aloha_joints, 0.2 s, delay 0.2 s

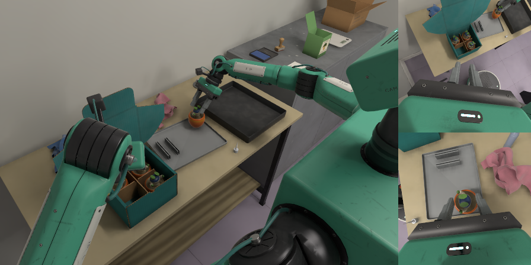R joints 70 33 -76 49 -70 71 -78, 771 -250 113, 5 58 -82, 100 -9 0, 54. L joints 48 67 -8 138 -85 98 26, 430 296 433, 47 -33 -82, -56 -83 1, 22. Torso joints 696. Base. Camera 31 467 906, 52 -52 -68, -68 -74 4
[0.841, 1.165, -0.138, 2.402, -1.492, 1.714, 0.449, 0.20, 1.230, 0.572, -1.331, 0.861, -1.213, 1.238, -1.355, 0.49, 0.696, 0.000, 0.000, 0.000]

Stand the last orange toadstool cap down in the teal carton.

[0.840, 1.166, -0.137, 2.402, -1.492, 1.713, 0.449, 0.20, 1.213, 0.557, -1.331, 0.842, -1.217, 1.221, -1.369, 0.49, 0.696, 0.000, 0.000, 0.000]
